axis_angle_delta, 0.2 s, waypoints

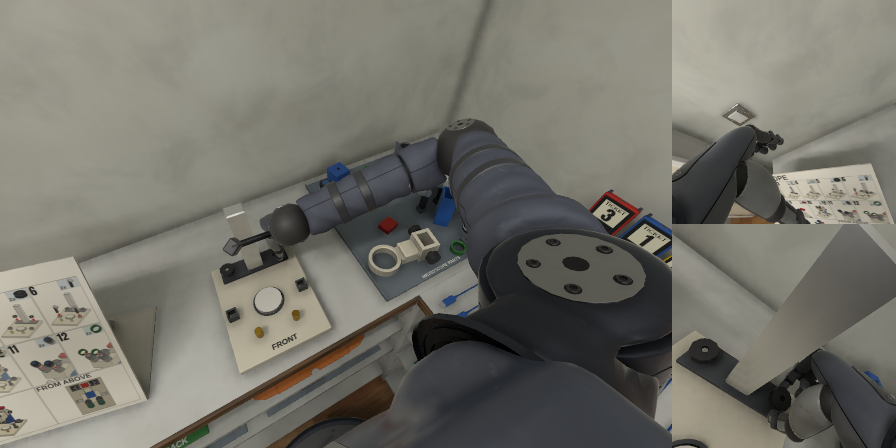R 518 -210 48, 1 2 -100, 97 -23 0, 17, tips 16 25 125, 15 69 126, 7 45 69, -10 42 62, -22 41 56. L 550 200 443, 0 0 -100, -100 0 0, 96, tips 15 12 123, 21 -106 124, 4 -106 125, -13 -107 122, -28 -104 102. Base. Head -40 50. Camera 109 -50 644, 49 -41 -77, -64 -76 0

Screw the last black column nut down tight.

right position: 0.0 0.0 0.0; rotation: -0.06 0.82 -0.57 0.1; gripper: 2.1; thumb: -0.5 -0.3 0.0; index: 0.4 0.2 0.0; middle: 0.0 0.0 0.0; ring: 0.0 0.0 -0.1; little: 0.0 0.0 0.0
left position: 0.0 0.0 0.0
base: 0.0 0.0 0.0
head: 0.1 -0.2
